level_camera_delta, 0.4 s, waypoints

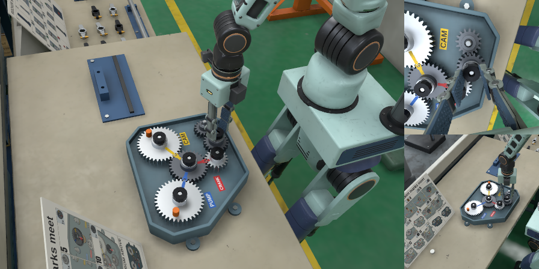R 90 727 653, 0 100 0, 71 -1 70, 31. Base. Camera 828, 5 75 65, 100 -7 0

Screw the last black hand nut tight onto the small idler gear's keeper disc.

R500500499499500501514 B500500500
